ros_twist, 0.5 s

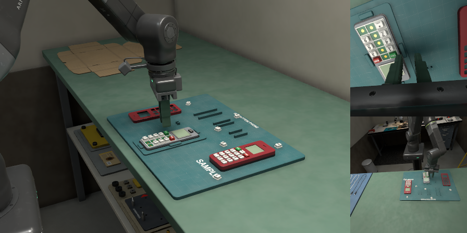R 503 209 45, 0 0 -100, 15 99 0, 20. Base. Camera 197 -777 507, 29 87 -40, 94 -35 -6

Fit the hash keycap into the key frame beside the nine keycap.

twist: {linear: {x: 0.173, y: 0.222, z: -0.004}, angular: {x: 0.01, y: -0.01, z: -0.78}}
gripper: {position: 0.020}
cmd_vel: {linear: {x: 0.000, y: 0.000}, angular: {z: 0.000}}
